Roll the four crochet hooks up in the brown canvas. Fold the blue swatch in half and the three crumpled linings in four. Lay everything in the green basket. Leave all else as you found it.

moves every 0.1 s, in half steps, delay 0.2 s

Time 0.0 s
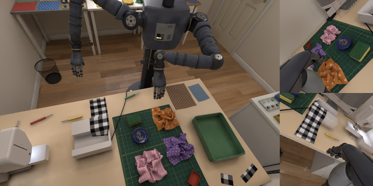C554 R409692434500600500506500400096t515488623i521606624m504606625r487607622l472604602e425572484 L540679384500600500494500600096t515512623i521394624m504394625r487393622l472396602e619626399

hold
Rm500498500
Ri498500500m500481499r500489501l500498501
Ri496500500m500456485r500458494l502476507
Ri495500500m502444462r502436467l506446496
Rm502458456r503448447l507438468
Ri498500500m502481468r502475456l504461454
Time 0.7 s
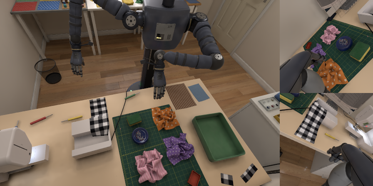C554 R409692434500600500506500400081t515488623i518606624m504562610r488564615l474578609e425572484 L540679384500600500494500600096t515512623i521394624m504394625r487393622l472396602e619626399

Rl502488462
Rm500498493
Rt500501500i499499500m500500495r500501495l501500494
R505500497t500509501i499491501 L507502501
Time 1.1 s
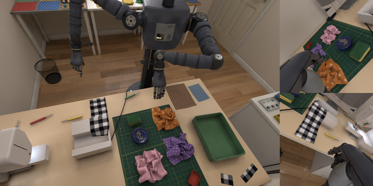C554 R409692434500600500506500400071t515488623i516605624m506544579r490539571l478539563e425572484 L540679384500600500494500600096t515512623i521394624m504394625r487393622l472396602e619626399

R513500495500498500500t500512501i500489501l500500499 L516504501500502500500
R525500492500496500500t500514499i500485496 L530506502500506500500
R537500485500494500500t500512494i500487490 L546508501500508500500
R548500480500492500500t500513487i501485483 L560512503500512500500
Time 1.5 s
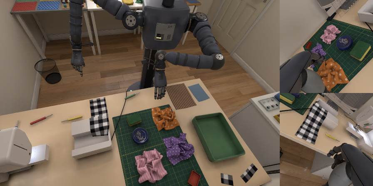C554 R412692433500600500508500400053t515500624i515592625m506544574r490540567l479539560e425573485 L543680384500600500496500600096t515512623i521394624m504394625r487393622l472396602e623626399

R558502477500490500500t500512485i501489487 L573514505500514500500e584492524
R564504476500488500500t501511488i501490493 L579516509500514500500
R564504476500488500500t501513493i501491498 L579516509500514500500
R564506476500490500500t501507496i501495498r500500499l500500499 L578518511500514500500
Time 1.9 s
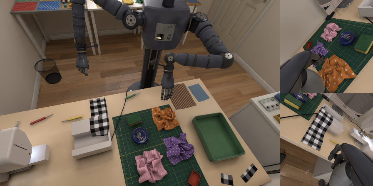C554 R423693428500600500515500401029t516516609i516576608m506544574r490540567l479539560e424575487 L558683385500600500505500600096t515512623i521394624m504394625r487393622l472396602e640625404

R564508476500490500500t501513496i502489495m500500497r500500497l500500498 L576516512500514500500e587488550
R565508477500488500500t501500500i500498500m501500500r500500499l501500500 L577516514500514500500
R563508478500488500500t500499501m500500501 L577514514500516500500
R563510478500490500500t500496501i500500502m500500502r500500501l500500501 L578514516502516499500
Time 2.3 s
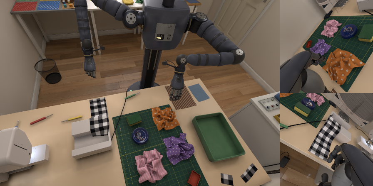C554 R437694423500600500523500403012t517528605i518565605m506544572r490540565l479539558e422583493 L574686387500600499516501599096t515512623i521394624m504394625r487393622l472396602e659623415

R565510477500490500500t500508498i501491497m500500498r500500499l500500499 L576514517502514499500
R564512480500488500500t500501500i500501500m500500501r500500501l500500501 L576514517500514500500
R562514481500488500500t500500501m500500501l500500501 L577516518500514500500e563482587
R564512480499488498500i499506502r500500501 L578516520500516500500
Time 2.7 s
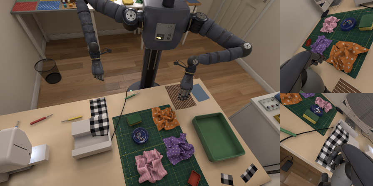C554 R450697418500600500531500405009t517529605i518562606m506543573r490540565l479539559e419596496 L591689390500600500527500596096t515512623i521394624m504394625r487393622l472396602e675622431

R564512480499490498500 L575512519501516502500
R565514482500490500500 L575512522501518502500
R563516483500492500500 L576512524500520500500
R563518483500494500500 L576514526500522500500
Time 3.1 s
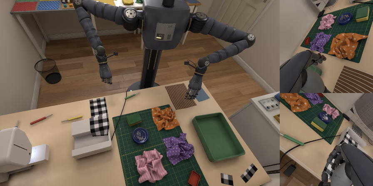C554 R464699414500600500538500408015t517526606i517568608m506544575r490540566l478539560e416606489 L607692395500600500539500592096t515512623i521394624m504394625r487393622l472396602e686618451

R563520483500494500500 L575514526500524500500
R561522484500494500500 L574512529500524500500
R561524486500494500500 L573512532502522499500
R561528486500494500500 L571512533502522499500
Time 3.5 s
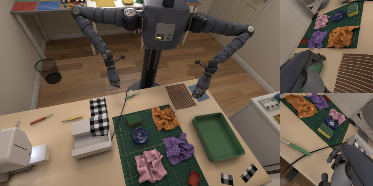C554 R478704410500600500543500410015t517526606i517568608m506544575r490540566l478539560e414613474 L624695401500600500554500584096t515512623i521394624m504394625r487393622l472396602e691615471

R561530486500494500500 L570512536500522500500
R560530489500494500500 L570512536500524500500
R560530489500494500500 L570512538500524500500e491502561
R555528489 L569510541500522500500e491506557
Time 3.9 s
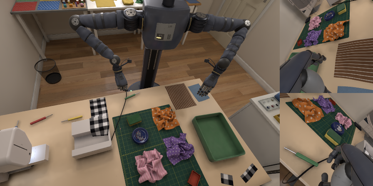C554 R491710407500600501547501412015t517526606i517568608m506544575r490540566l478539560e416619454 L639698408500600500567500574096t515512623i521394624m504394625r487393622l472396602e691614487

R547526491499496498500 L567510542500522500500e490508550
R535520493497496499500 L565510543500524500500
R523514497 L565508543500524500500
R513508500500498500500 L560508541500520500500
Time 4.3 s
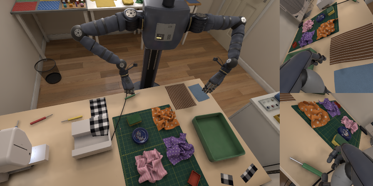C554 R501716405500600500550500413015t517525606i517568608m506544575r490540566l478539560e421625441 L654700416500600500578500562096t515512623i521394624m504394625r487393622l472396602e689616498

L551508537500518500500
R502500499 L540506529502514499500
L528504519501510497500
L516502510
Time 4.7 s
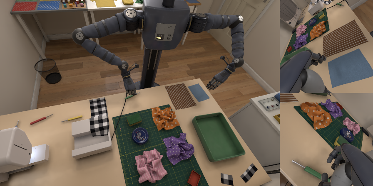C554 R503717405500600500550500414015t517525606i517568608m506544575r490540566l478539560e422626439 L665702424499600500586501552096t515512623i521394624m504394625r487393622l472396602e688616503

L506500503500502500500
hold
hold
hold
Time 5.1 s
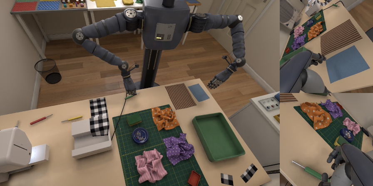C554 R503717405500600500550500414015t517525606i517568608m506544575r490540566l478539560e422626439 L667702426500600500587500549096t515512623i521394624m504394625r487393622l472396602e688616504

R498506501
R498512501
R498520501
R499528503
R499536503
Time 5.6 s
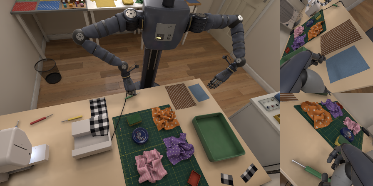C554 R503719405500600500550500414015t517525606i517568608m506544575r490540566l478539560e423627438 L667702426500600500587500549096t515512623i521394624m504394625r487393622l472396602e688616504

R499542503
R499538503
R498532501
R498522501
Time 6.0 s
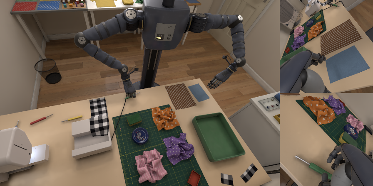C554 R502727405500600500550500414015t517525606i517568608m506544575r490540566l478539560e425632437 L667702425500600500587500549096t515512623i521394624m504394625r487393622l472396602e688616504

R498516501
hold
hold
R500500500
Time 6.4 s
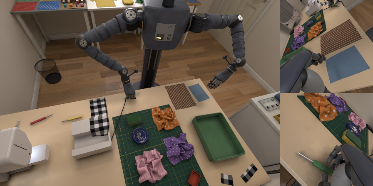C554 R502731405500600500550500414015t517525606i517568608m506544575r490540566l478539560e425634436 L667702426500600500587500549096t515512623i521394624m504394625r487393622l472396602e688616504

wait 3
R500502500
hold
R500502500
hold
hold
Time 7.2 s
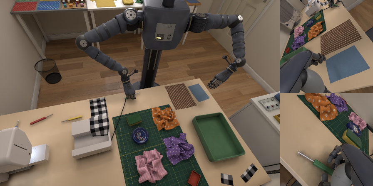C554 R502732405500600500550500414015t517525606i517568608m506544575r490540566l478539560e426635436 L667702425500600500587500549096t515512623i521394624m504394625r487393622l472396602e688616504

hold
R500504500
R500510500
R500508500
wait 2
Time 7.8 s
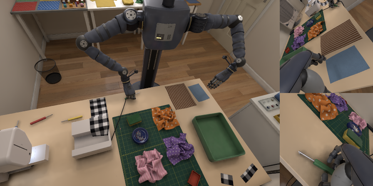C554 R502733405500600500550500414015t517525606i517568608m506544575r490540566l478539560e426636436 L667702426500600500587500549096t515512623i521394624m504394625r487393622l472396602e688616504

hold
hold
hold
R500502500
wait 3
R498502501
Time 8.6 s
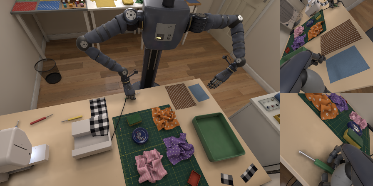C554 R502733405500600500550500414015t517525606i517568608m506544575r490540566l478539560e426636436 L667702425500600500587500549096t515512623i521394624m504394625r487393622l472396602e688616504

R498506501
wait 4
Ri500501501
hold
hold
Rt500505500i500496501
hold
Ri500495500
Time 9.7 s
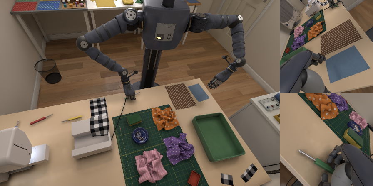C554 R502734405500600500550500414015t517525606i517568607m506544575r490540566l478539560e426636436 L667702426500600500587500549096t515512623i521394624m504394625r487393622l472396602e688616504

Ri501495500
R499502503t501501500i501495500
Rt501501500i501496500
Rt500502500i500496500
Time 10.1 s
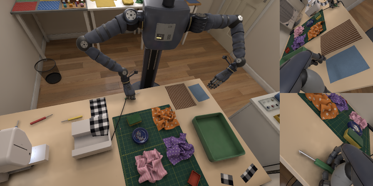C554 R502734405500600500550500414008t517530606i518563607m506543575r490540566l478539560e426636436 L667702425500600500587500549096t515512623i521394624m504394625r487393622l472396602e688616504

Rt500503500i500496500
Rt500504500i500496501
Rt501500500i500500501
Rt500501499i500498499m500500499r500500499l501500499
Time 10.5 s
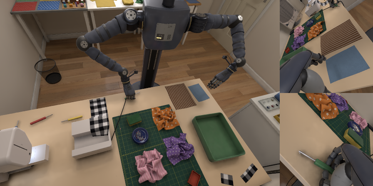C554 R502734406500600500550500414003t517533607i518558608m506543575r490540566l478539560e426636436 L667702426500600500587500549096t515512623i521394624m504394625r487393622l472396602e688616504

Rt501504497i501497497m500500497r500500497l501500497
Rt500504498
R500500500t500504498i501496498m500500497r500500497
Rm500500497r500500497l501501497
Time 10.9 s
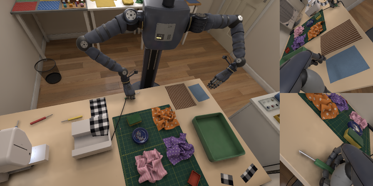C554 R502734406500600500550500414002t518534606i519558607m506544572r490540564l479539558e426636436 L667702425500600500587500549096t515512623i521394624m504394625r487393622l472396602e688616504

Rm500500497
Rm500500497r500500497
Rt500503499m500500497r500500497l500500498
hold
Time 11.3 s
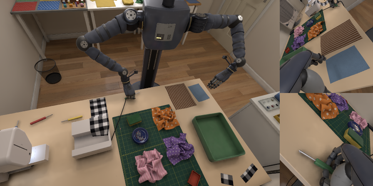C554 R502734406500600500550500414002t518534606i519558607m506544569r490540561l479540555e426636436 L667702426500600500587500549096t515512623i521394624m504394625r487393622l472396602e688616504

R500496500m500500497r500501497l500500498
R500488500
R500482500m500500497l500501498
R500482500
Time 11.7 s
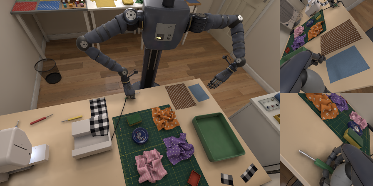C554 R502733406500600500550500414002t518534606i519558607m506544565r490541558l479540552e426635436 L667702425500600500587500549096t515512623i521394624m504394625r487393622l472396602e688616504

R500482500m500501498r500501499
R500482500
R504482500
R513484500r499501499l500501500
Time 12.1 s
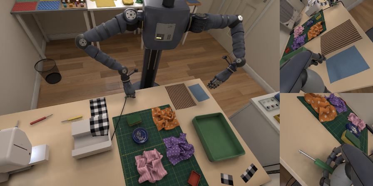C554 R502729406500600500550500414002t518534606i519558607m506544563r490542557l478541551e425633437 L667702425500600500587500549096t515512623i521394624m504394625r487393622l472396602e688616504

R528482501500502500500
R544476502
R556472504500504500500e530514457
R571470506500504500500
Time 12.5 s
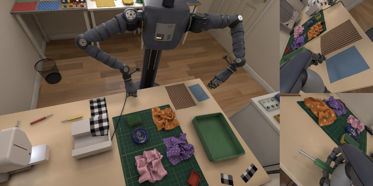C554 R508724406500600500549500413002t518534606i519558607m506545563r490542556l478542551e426634434 L667702426500600500587500549096t515512623i521394624m504394625r487393622l472396602e688616504

R581476508501506502500
R584486510501508502500
R585494512500508500500e577550444
R587498511500508500500e583550448
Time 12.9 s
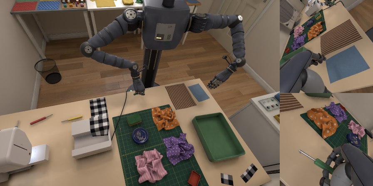C554 R524719407500600500545500411002t518534606i519558607m506545563r490542556l478542551e437641422 L667702425500600500587500549096t515512623i521394624m504394625r487393622l472396602e688616504

R587500511500508500500e590552456
R587500511500508500500e592550464
R585500512500508500500e594548473
R586500514498508501500e595546480
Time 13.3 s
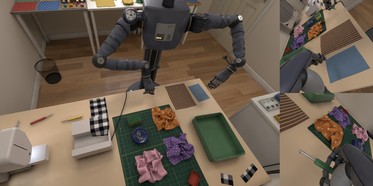C554 R543719409500600501540501408002t518534606i519558607m506545563r490542556l478542551e456652412 L667702425500600500587500549096t515512623i521394624m504394625r487393622l472396602e688616504

R585500516499510498500e596542486
R585498516499510498500e596538493
R583500517500508500500e597534499
R583500520500506500500e595530505
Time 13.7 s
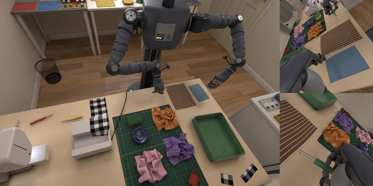C554 R559719412500600500534500406002t518534606i519558607m506545563r490542556l478542551e472659409 L667702425500600500587500549096t515512623i521394624m504394625r487393622l472396602e688616504

R584504522500506500500e593526510
R584508522500506500500e591524518
R582514523e586522523
R580520524499504498500e578532538
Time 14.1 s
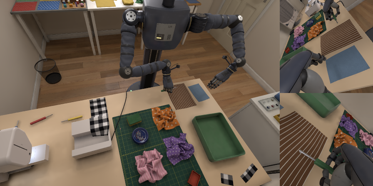C554 R579720417500600500529501404002t518534606i519558607m506545563r490542556l478542551e497667411 L667702425500600500587500549096t515512623i521394624m504394625r487393622l472396602e688616503

R573522523499504498500e564546557
R563522521499504498500e549548567
R548518518e538538559
R533512512e526524541 L498500501
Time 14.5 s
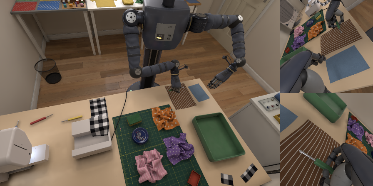C554 R596725421500600500526500403002t518534606i519558607m506545563r490542556l478542551e511675421 L667702425500600500587500549096t515512623i521394624m504394625r487393622l472396602e688616504

R519508506e515514524
hold
hold
R499498498500502500500
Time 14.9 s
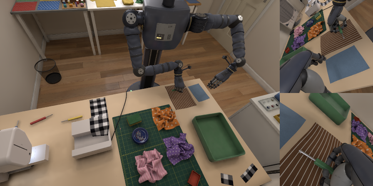C554 R601727423500600500526500403002t518534606i519558607m506545563r490542556l478542551e515679427 L667702426500600500587500549096t515512623i521394624m504394625r487393622l472396602e688616504

hold
R500500500
R500502500
R498506501e497508511
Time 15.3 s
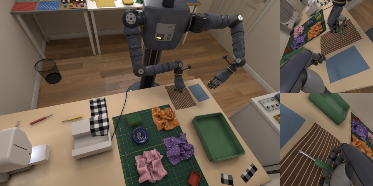C554 R601727423500600500525500403002t518534606i519558607m506545563r490542556l478542551e515679427 L667702426500600500587500549096t515512623i521394624m504394625r487393622l472396602e688616504

R498510501e495512516
R498516501e494514519
R500518500e496512518
R500518500e497512520
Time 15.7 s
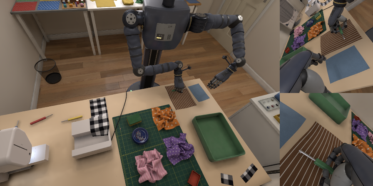C554 R600728423500600500525500403002t518534606i519558607m506545563r490542556l478542551e515680429 L667702426500600500587500549096t515512623i521394624m504394625r487393622l472396602e688616504

R500516500e497512520
R500512500e496512518
R500506500e498508513
hold
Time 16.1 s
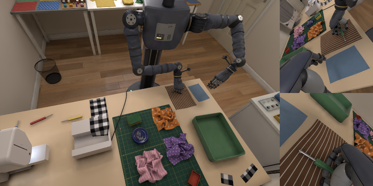C554 R600732423500600500525500403002t518534606i519558607m506545563r490542556l478542551e514683434 L667702426500600500587500549096t515512623i521394624m504394625r487393622l472396602e688616504

hold
Rt500501500i500497499
Rt501500500i500499500
R498500501t500498500i500502500
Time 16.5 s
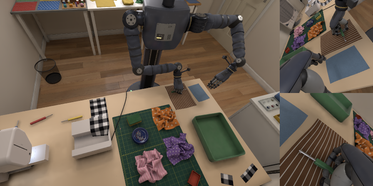C554 R601733423500600500525500403002t518534606i519558607m506545563r490542556l478542551e514684435 L667702426500600500587500549096t515512623i521394624m504394625r487393622l472396602e688616504

Rt500497500i500503500
Rt500496500i500504500
R500500500t499495501i499506500m500499503r500499502l500499501
Rt499497500m500500506r501497503l500500503
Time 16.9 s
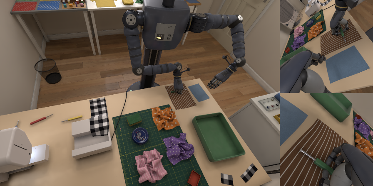C554 R600733423500600500525500403007t518531606i518561608m506545563r490542556l478542551e513684435 L667702426500600500587500549096t515512623i521394624m504394625r487393622l472396602e688616504

Rt499498500i499504500m500500506r500499506l500499504
Rm500500506r500499504l501497504
Rm500500505r500500503l501498505
Rm500499505r500500502
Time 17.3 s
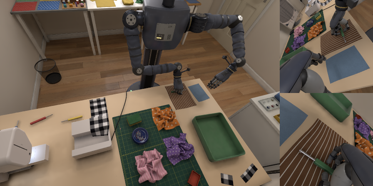C554 R600733423500600500525500403013t517527606i517566608m506544569r490540561l478540555e513684435 L667702426500600500587500549096t515512623i521394624m504394625r487393622l472396602e688616504

Rr500500502
Rr500500502l500500502
Rr500500502
Rr500500502
R499492498t500498500i500501500e498504505
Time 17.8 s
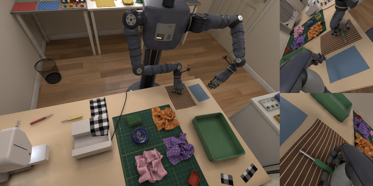C554 R600733423500600500525500403013t517527606i517567608m506543574r490540564l478539559e513684435 L667702426500600500587500549096t515512623i521394624m504394625r487393622l472396602e688616504

R497480499r500500501e497508515
R492464497t500499500e492508511
R483448493e487500496
R461444482
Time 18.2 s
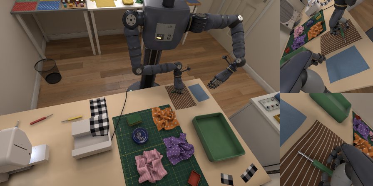C554 R600728423500600500525500403015t517526606i517568608m506543574r490540566l478539560e513685437 L667702426500600500587500549096t515512623i521394624m504394625r487393622l472396602e688616504

R435452471
R414466464
R404474462e407490474
R402482463e402486477
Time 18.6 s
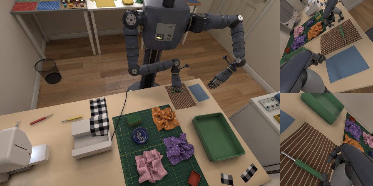C554 R587718417500600500525500403014t517526606i517568608m506543574r490540566l478539560e501684433 L667702426500600500587500550096t515512623i521394624m504394625r487393622l472396602e688616504

R402486463e401482484
R403488465e399478492
R401490466e397472497
R399492467500498500500e395464503
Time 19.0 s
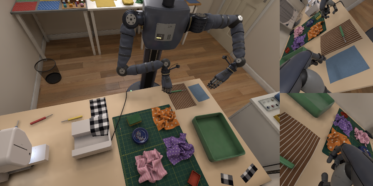C554 R566715410500600500525500403014t517526606i517568608m506543574r490540566l478539560e479681429 L667702426500600500587500549096t515512623i521394624m504394625r487393622l472396602e688616504

R400492469e394458508
R400490469e396450513
R399492471e399444519
R399492471500498500500e400436525
